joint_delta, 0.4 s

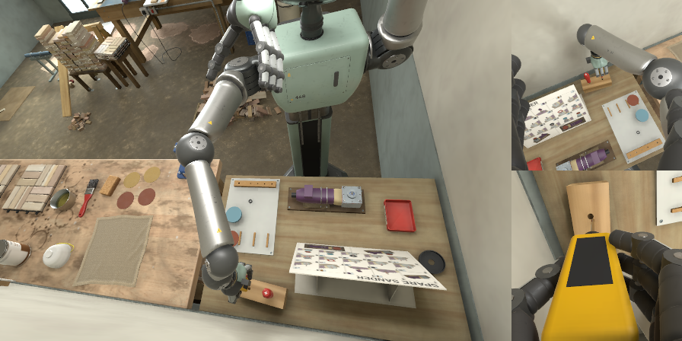R joints 104 25 -128 51 -73 29 -45, 680 -340 217, 0 0 -100, -95 31 0, 36, tips 0 -31 144, 23 20 146, 0 23 147, -23 20 146. L joints 163 -1 -81 80 -78 24 -120, 388 -188 775, 69 -39 -61, -58 -80 -15, 126, tips 0 76 145, 23 -74 147, 0 -74 147, -23 -74 147. Torso joints 861. Base. Camera 778 -112 1087, -50 -15 -85, 5 98 -21

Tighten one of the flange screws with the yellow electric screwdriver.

R550568577766483404675485t500535485i500482493m500480493r500481493 L499502501505500498503500 T501 B500500500
